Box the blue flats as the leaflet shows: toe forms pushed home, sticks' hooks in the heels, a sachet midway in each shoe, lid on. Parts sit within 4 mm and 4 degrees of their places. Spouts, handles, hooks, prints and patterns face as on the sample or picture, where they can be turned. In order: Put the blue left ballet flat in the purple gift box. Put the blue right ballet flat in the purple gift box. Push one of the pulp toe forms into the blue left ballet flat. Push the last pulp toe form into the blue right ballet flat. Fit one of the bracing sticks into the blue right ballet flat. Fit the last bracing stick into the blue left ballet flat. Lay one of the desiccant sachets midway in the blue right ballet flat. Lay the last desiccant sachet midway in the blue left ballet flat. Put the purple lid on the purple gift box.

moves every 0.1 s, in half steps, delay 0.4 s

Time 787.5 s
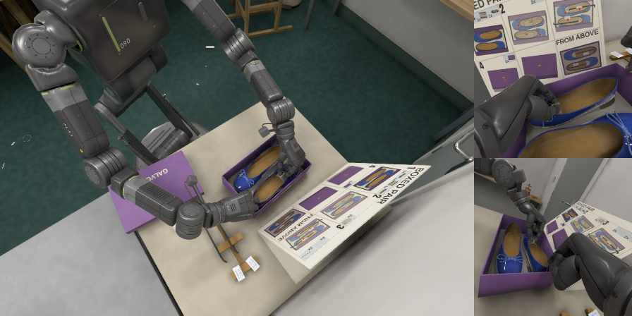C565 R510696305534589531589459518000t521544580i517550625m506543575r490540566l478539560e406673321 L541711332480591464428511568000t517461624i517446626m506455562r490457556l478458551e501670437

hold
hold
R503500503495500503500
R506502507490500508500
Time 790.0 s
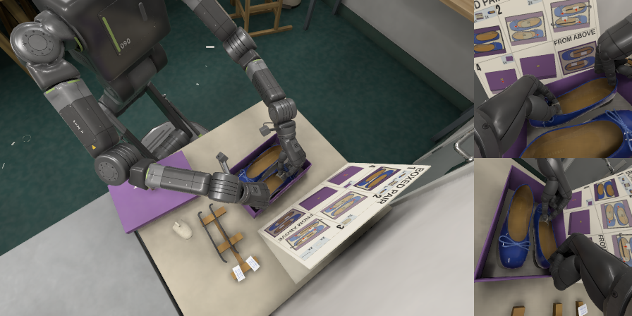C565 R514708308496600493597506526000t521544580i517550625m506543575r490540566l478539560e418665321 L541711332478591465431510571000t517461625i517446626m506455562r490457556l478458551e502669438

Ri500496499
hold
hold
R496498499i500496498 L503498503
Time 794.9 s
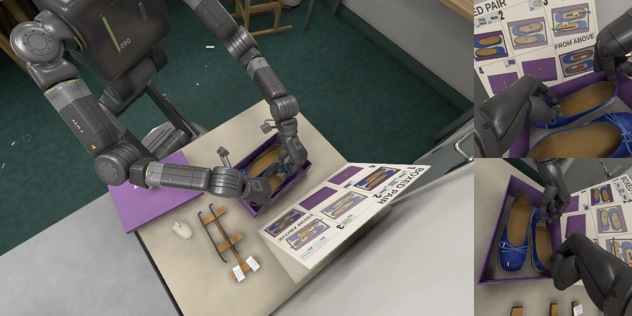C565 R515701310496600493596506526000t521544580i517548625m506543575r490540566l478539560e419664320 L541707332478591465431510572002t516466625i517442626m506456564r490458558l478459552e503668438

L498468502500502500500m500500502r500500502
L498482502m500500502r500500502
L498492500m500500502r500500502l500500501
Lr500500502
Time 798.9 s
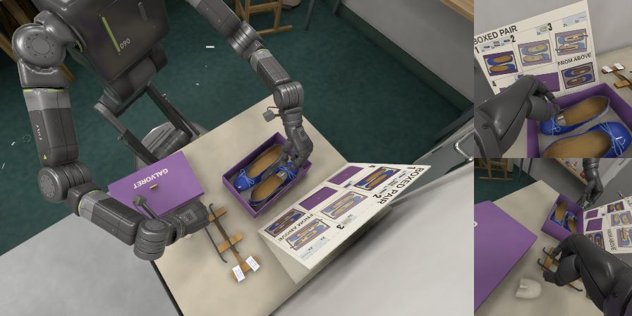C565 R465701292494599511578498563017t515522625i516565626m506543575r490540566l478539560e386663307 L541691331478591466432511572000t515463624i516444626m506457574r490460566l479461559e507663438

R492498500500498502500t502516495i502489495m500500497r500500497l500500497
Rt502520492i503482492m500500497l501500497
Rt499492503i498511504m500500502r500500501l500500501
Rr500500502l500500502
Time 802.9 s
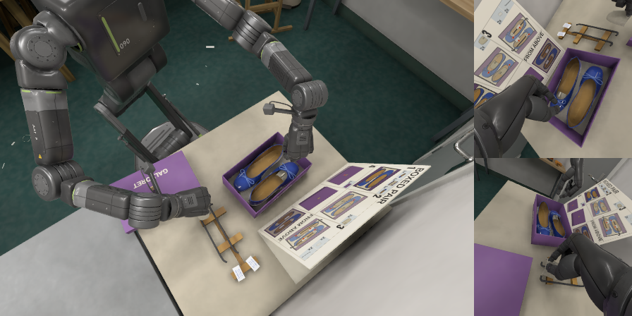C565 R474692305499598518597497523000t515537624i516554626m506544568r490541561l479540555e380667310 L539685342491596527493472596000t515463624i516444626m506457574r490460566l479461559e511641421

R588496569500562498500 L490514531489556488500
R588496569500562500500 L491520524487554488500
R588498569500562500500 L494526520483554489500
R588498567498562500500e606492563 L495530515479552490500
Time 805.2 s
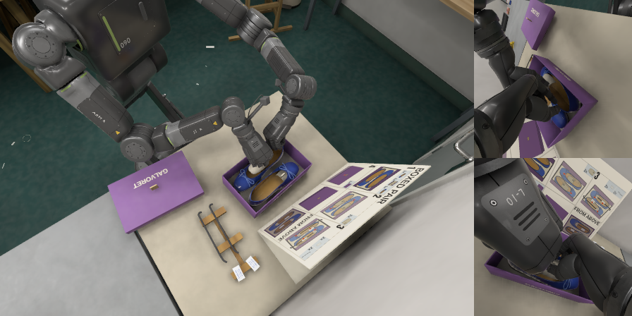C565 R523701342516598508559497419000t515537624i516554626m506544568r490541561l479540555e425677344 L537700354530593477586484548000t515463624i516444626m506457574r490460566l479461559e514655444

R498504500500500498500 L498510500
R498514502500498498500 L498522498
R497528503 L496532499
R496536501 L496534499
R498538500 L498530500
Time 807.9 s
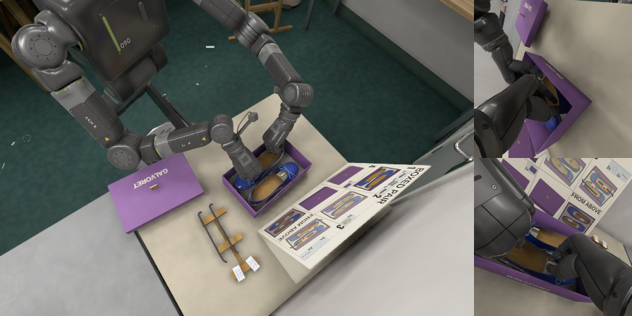C565 R515712334517598508560496420000t515537624i516554626m506544568r490541561l479540555e415681339 L537708354531592477586483548000t515463624i516444626m506457574r490460566l479461559e512659443

Lt500503501
Lt500504501
Lt500505501
Rt499509498i501492498m500500499r500501498l500500499
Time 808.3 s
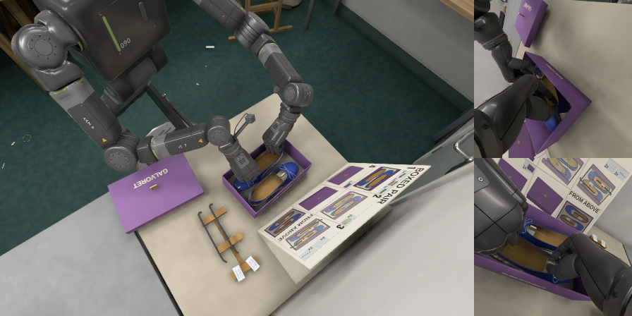C565 R514712333517598508561496420000t516537624i516554626m506544568r490541561l479540555e413681338 L537708355531592477586483548000t515460624i516444626m506457574r490460566l479461559e512659443

Rm500501498l500500498 Lt500506501
R497498497r499501497
R495500495i502491497m500501498l500501498 Lt500507502
R493500495m500500498
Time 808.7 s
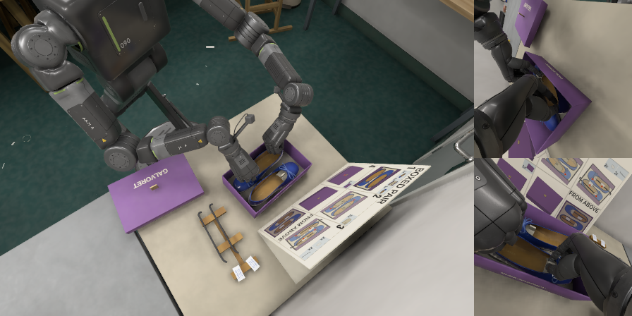C565 R513712333517598508560496420000t516537624i516554626m506544568r490541561l479540555e413681338 L537708355531592477586483548000t515460624i516444626m506457574r490460566l479461559e512659443

Rt500509497i501492497 Lt501507502
Lt501508502
hold
hold
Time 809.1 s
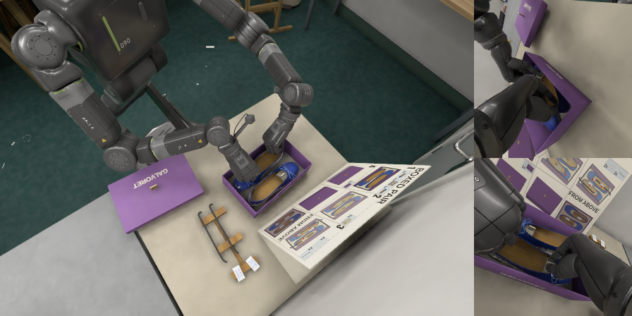C565 R513711333517598508560496420000t516537625i516553626m506545566r490542558l479540553e413681337 L537708355531592477586483548000t515460624i516444626m506457574r490460566l479461559e512659443

R496498499 L501496504t501509502
R496498501
R494498501 L499496506
Lt500509502
L499498506
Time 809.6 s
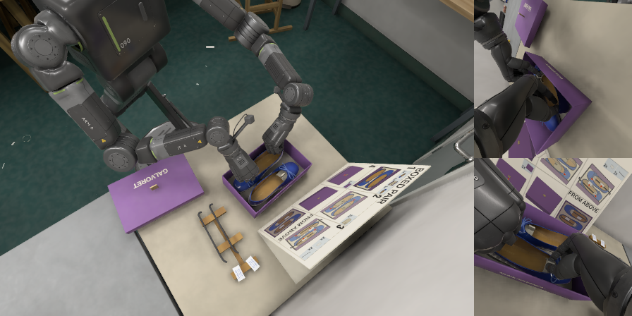C565 R513712333517598508561496420000t516538625i516554626m506544565r490542558l478541553e413681337 L537708354531592477586483548000t515461624i516444626m506457574r490460566l479461559e512659443

R496502499
R496502501 L496498501
R498502502 L493494495
R500500502 L493484495
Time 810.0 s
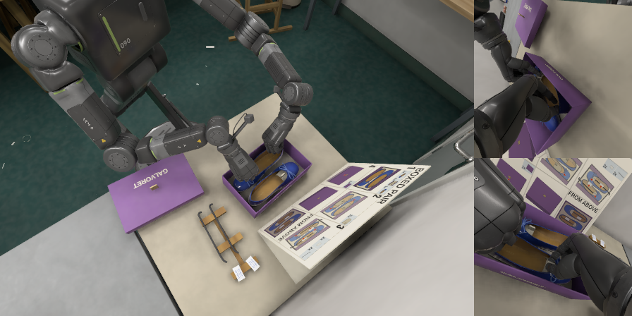C565 R513711333517598508561496420000t516538625i516554626m506544565r490542558l478541553e412682337 L537708355531592477586484548000t515462624i516444626m506457574r490460566l479461559e512659444

R500498502 L496472499
R501498504 L498462500t500502500
R503498503 L498456500t500497499
L498448500t500494499
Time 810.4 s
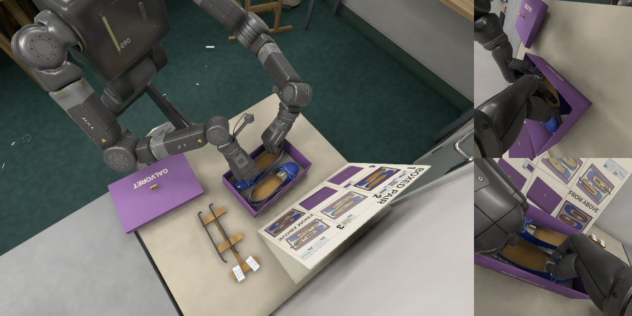C565 R513712333517598508560496420000t516538625i516554626m506544565r490542558l478541553e412682338 L536708354531592477586483548001t515466625i516444626m506457574r490460566l479461559e512659444

L498444500t500494499
L498452500
L498466500
R498498502 L498482500
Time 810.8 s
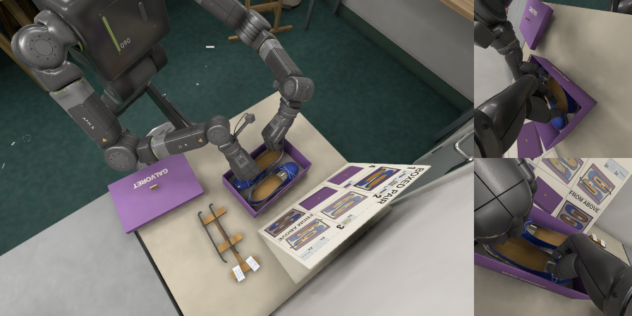C565 R513712333516598508560496420000t515538625i516554626m506544565r490542558l478541553e413682338 L536700354531592477586483548003t515468625i516444626m506457574r490460566l479461559e513657444

L498490500
hold
hold
hold
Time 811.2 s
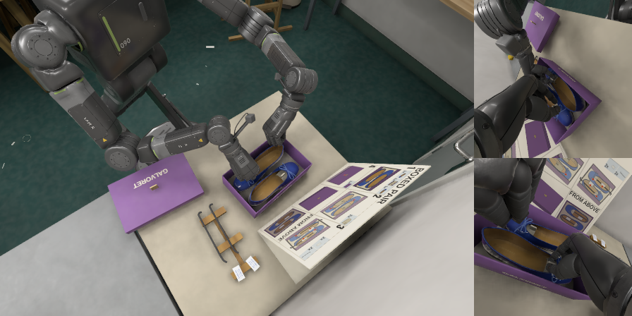C565 R514712333516598508560496420000t515538625i516554626m506544565r490542558l478541553e413681338 L536692354531592477586483548000t515463625i516444626m506457574r490460566l479461559e515654444

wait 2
Rt500506498i501493498
R498496498t500502499i500498499
Rt500499500i500501500
Rt500499500i500501500
R498494500t500498500i500502500
R498486500t500498500i500502500
R498474500t500496500i499504500
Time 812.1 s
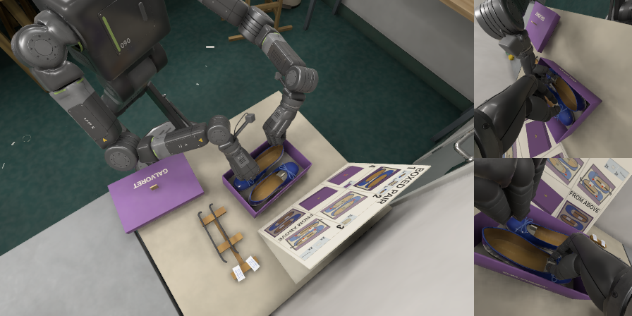C565 R514712334516598508560496420000t515537624i516554626m506544565r490542558l478541553e413682338 L536692354531592477586483548000t515463625i516444626m506457574r490460566l479461559e515653444

R498460500t500498500i499504500m500500502r500500501l500500501
R498450500t501500500m500501503r500498503
R498436502t500501500m500501504r501497504l501497503
R498430502i500500499m500501504r501497504l501498504e521478485
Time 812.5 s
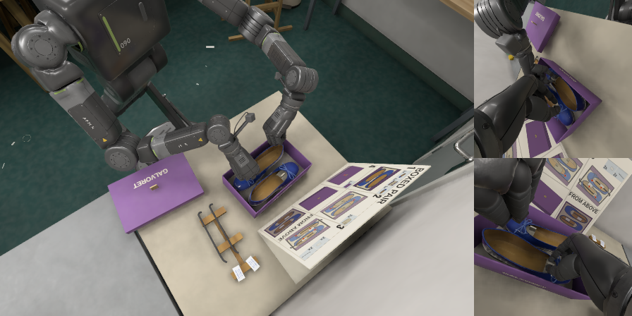C565 R513710334517598508560496420000t515535625i516556626m506544565r490542558l478541553e413681338 L536692354531592477586483548000t515463625i516444626m506457574r490460566l479461559e515653444

R498438500m500498505r500499503
R498458500m500498504r500500502
R498476500m500499504r500500502l500500502
Rr500500502
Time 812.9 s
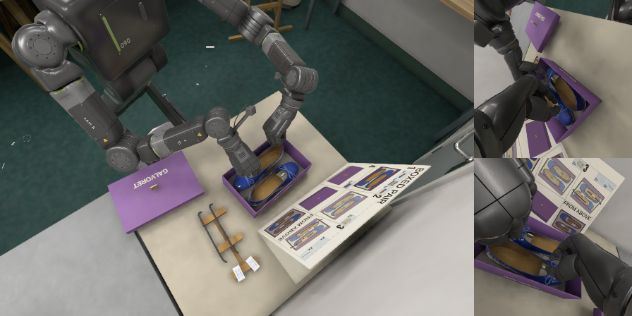C565 R513699334517598508560496420004t515534625i515560626m506545568r490540561l478539555e416680337 L536692354531592477586483548000t515463625i516444626m506457574r490460566l479461559e515653444

R498494500r500501501l500500502
Rr500501501
hold
Rr500501501
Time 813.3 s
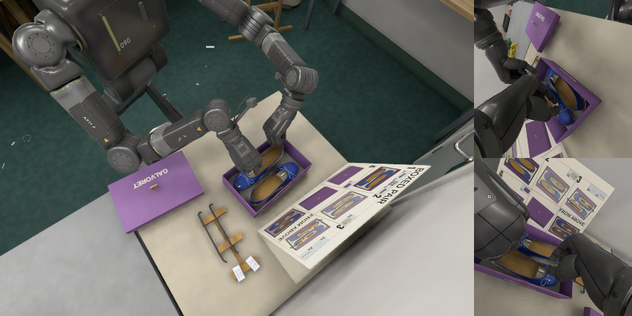C565 R513692334517598508560496420002t515534625i516559625m506543573r490539564l479539558e418676335 L536692354531592477586483548000t515463625i516444626m506457574r490460566l479461559e515653444

hold
R495498497500496500500t500498500i499503501
R492498490498490500500e489492478
R485498479498482500500i500502500e476488462
R476498464497472503500
R467498452497460503500
R459496441495452503500
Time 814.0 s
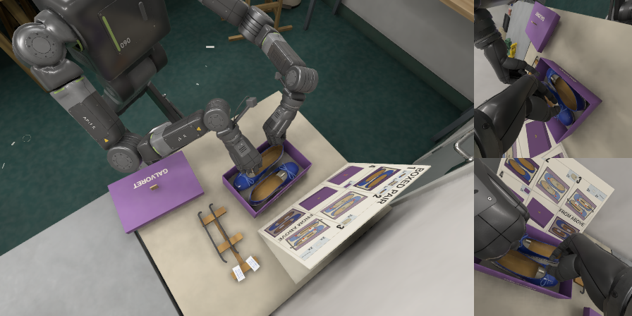C565 R513692333516598508561496421003t515534625i516560625m506544574r490540566l479539559e418676334 L536692354531592477586483548000t515463625i516444626m506457574r490460566l479461559e515653444

R454498436494446501500
R453498434494444501500
R453500432492442502500
R455500434492442500500
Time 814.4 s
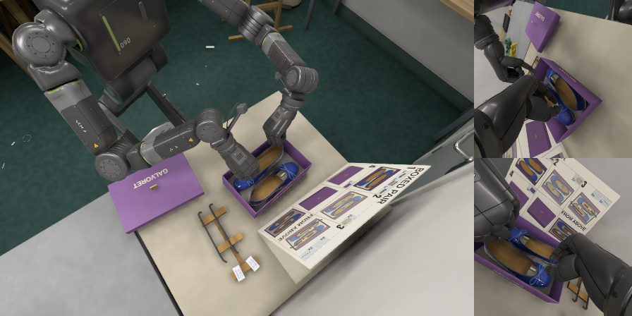C565 R509692327513599509575496434006t515532625i516561625m506544574r490540566l479539559e411674326 L536692354531592477586483548000t515463625i516444626m506457574r490460566l479461559e515653444

R456510436494442499500
R458520439494442499500
R461528443494444499500
R462538449491444498500
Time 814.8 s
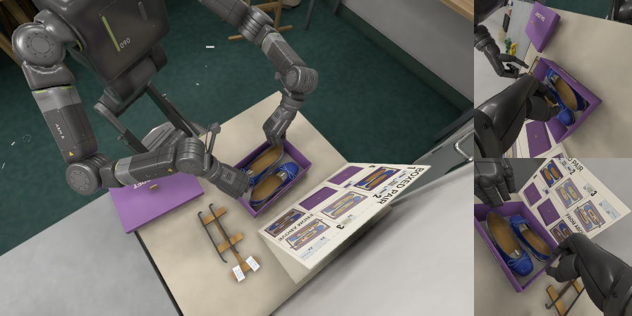C565 R500692314508599508594495467006t515532625i516561625m506544574r490540566l479539559e398668314 L536692354531592477586483548000t515463625i516444626m506457574r490460566l479461559e515653444

R468542456493448497500
R472540463493454497500
R480530472495464497500
R486520483498474498500
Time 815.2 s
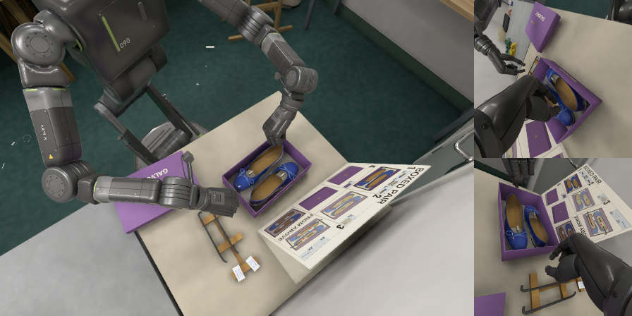C565 R492696300505600506600494507006t515532625i516561625m506544574r490541566l479539559e390662307 L536692354531592477586483548000t515463625i516444626m506457574r490460566l479461559e515653444

R492512491498484498500
R495504497
R496502501
hold
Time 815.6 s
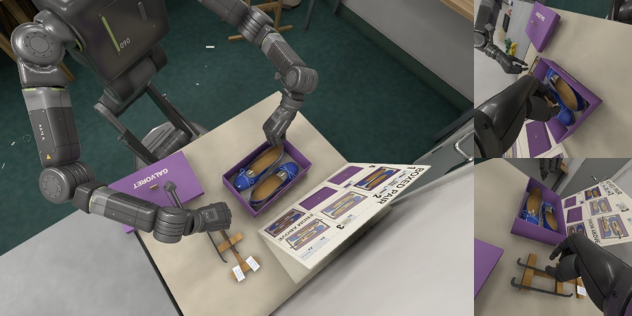C565 R486704292506600504592493538006t515532625i516561625m506544574r490541566l479539559e390661306 L536692354531592477586483548000t515463625i516444626m506457574r490460566l479461559e515653444

hold
hold
hold
hold
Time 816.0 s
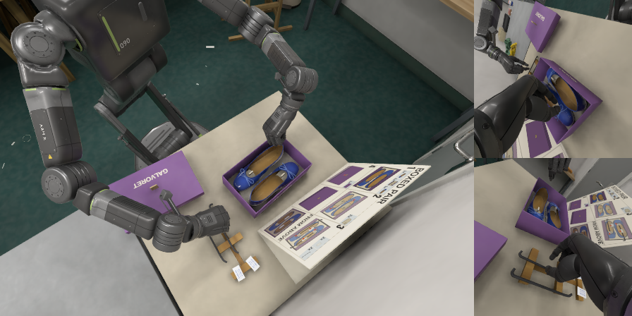C565 R485706290506600504589493544006t515532625i516561625m506544574r490540566l479539559e391661306 L536692354531592477586483548000t515463625i516444626m506457574r490460566l479461559e515653444

R501496504
R501496506
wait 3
R499512504500498500500
R498526509
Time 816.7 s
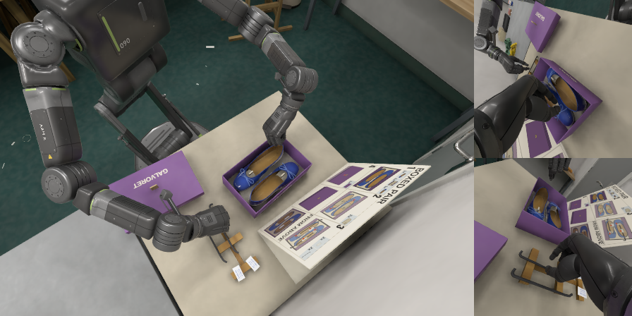C565 R485706291506600504589493544006t515532625i516561625m506544574r490541566l479539559e391661307 L536692354531592477586483548000t515463625i516444626m506457574r490460566l479461559e515653444

R498540511
R499544506t500504500i500498500
R501538504t500506500i500496500
R501528504t500506500
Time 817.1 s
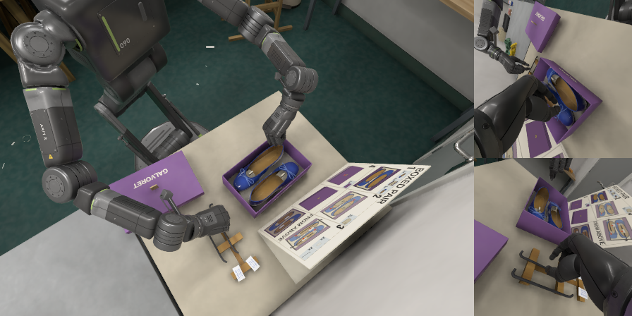C565 R485708291506600504589493545006t515532625i516561625m506544574r490541566l479539559e391661307 L536692354531592477586483548000t515463625i516444626m506457574r490460566l479461559e515653444

R501512504t500506499i500496500
Rt500506499i500496500
Rt500505500i500495500
Rt501502499i501497499
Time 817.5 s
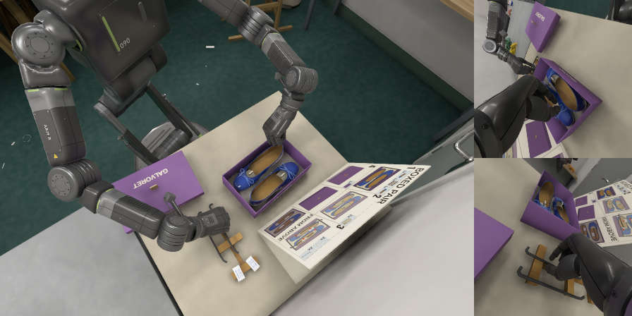C565 R485716292506600504589493545000t515536625i516559625m506544574r490541566l479539559e392664309 L536692354531592477586483548000t515463625i516444626m506457574r490460566l479461559e515653444

Rt501504498i501495498m500500497r500500497l500500498
Rt501506498i501494498l501500497
Rt501508498i501493498m500500497
Rm500500497r500500497l501501497
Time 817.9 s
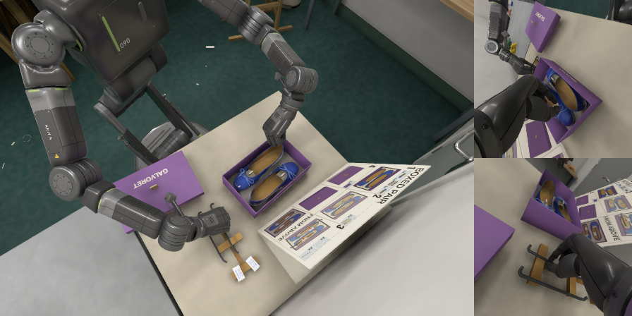C565 R485718292506600504589493545000t515540625i516557626m506544574r490541566l479539559e393665310 L536692354531592477586483548000t515463625i516444626m506457574r490460566l479461559e515653444

hold
R500490502t500507498m500500497 L501494504500498502500
R500478502r499501498l500501499 L505492505499494506500
R503460505500502500500 L512486508497490513500
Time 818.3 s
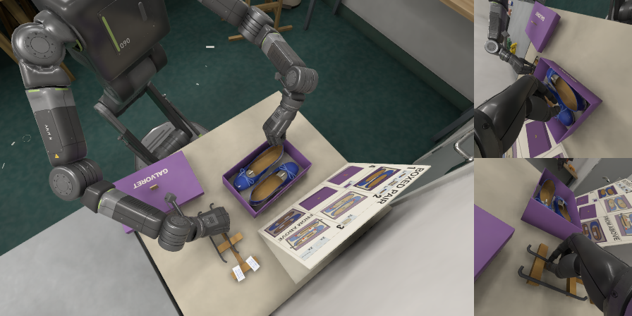C565 R485718292506600504589493545000t515540625i516556626m506544571r491540563l479539557e393665310 L536692354531592477586483548000t515463625i516444626m506457574r490460566l479461559e515653444

R509442514500508502500 L519480510492484522500
R523430530502520502500 L524474515490478529500
R537422547505534503500 L531470520489472535500
R548418561507546503500 L535468521486468538500
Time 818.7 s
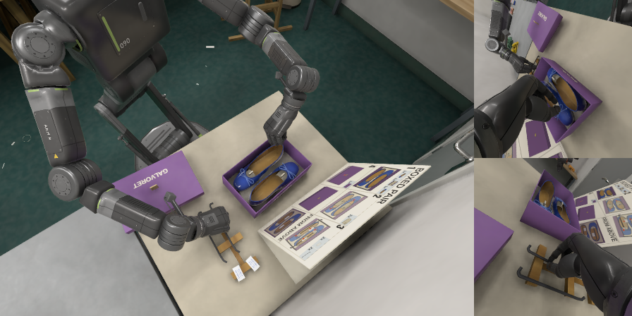C565 R485715292506600504589493545000t515540625i516556626m506544568r490541560l479540555e393664309 L536691354529593478585486551000t515463625i516444626m506457574r490460566l479461559e515653444

R556416570507550503500 L537466521484466540500
R561422577507554505500 L536466523482466539500e504506528
R565434582509554504500 L536466523478466540500e501510535
R570450587509556502500 L536466523475464536500
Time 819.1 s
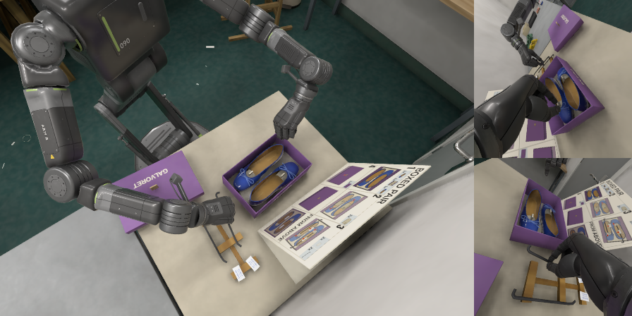C565 R491701299505600505596494529000t515540625i516556626m506544568r490541560l479541554e392662307 L541686357512596475576507564000t515463625i516444626m506457574r490460566l479461559e516653446

R573468593508556500500 L534468523475466534500
R575484594508554500500 L529470522476470530500
R575496594508552498500 L525476519477474527500
R575504594508554498500 L519480514482478520500
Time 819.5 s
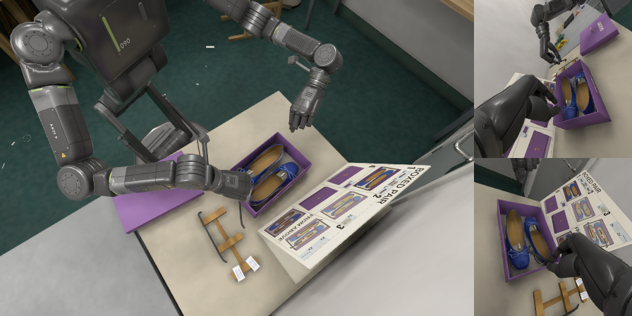C565 R503687314505600508600496492000t514540625i516556626m506544568r490541560l479541554e400662309 L548679360494592462553535577000t515463625i516444626m506457574r490460566l479461559e517654451

R573512593508554498500e590504585 L512486508488486513500
R573516593508552498500e587496592 L505490503493492506500
R571522591507552496500t502507498m500500499e584482588 L500494500497496503500
R557530576510544492500e561480563
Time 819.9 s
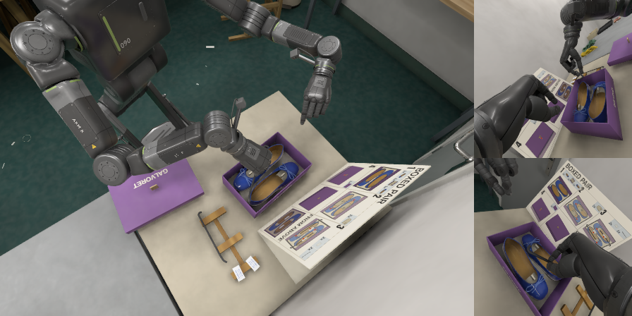C565 R519685333508599511590497456000t514540625i516556626m506544568r490541560l479541554e418665320 L554674364485582445527557578000t515463625i516444626m506457574r490460566l479461559e515659458

R535540550515534484500e526488525
R515542521517520482500e495502497
R498534502515510484500e482510481
R493520497510502490500e482510483 L496498499
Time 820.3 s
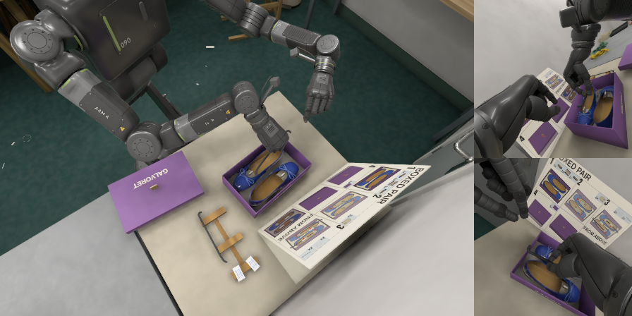C565 R534689352514598513568500427000t515540625i516556626m506544567r490541560l479541554e436664338 L555672365484579441520561576000t515463625i516444626m506457574r490460566l479461559e513661460

R493508497505500493500
R496500501
hold
R498498498502500500500
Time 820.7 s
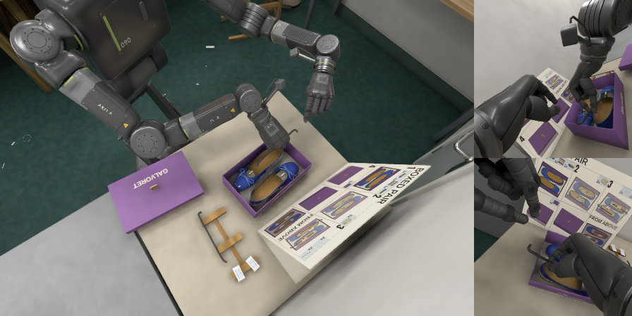C565 R538697356526594520558501419000t515540625i516556626m506544567r490541560l479541554e437664340 L555672364484579441520561576000t515463625i516444626m506457574r490460566l479461559e513661460

R498498498
hold
hold
hold
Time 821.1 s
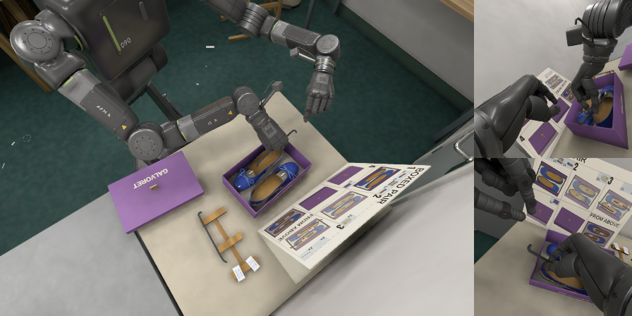C565 R538697357528594521558501419000t515540625i516556626m506544567r490541560l479541554e435665339 L555672365484579441520561576000t515463625i516444626m506457574r490460566l479461559e513661460

R496498499
R495498497
hold
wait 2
R496498499498496498500
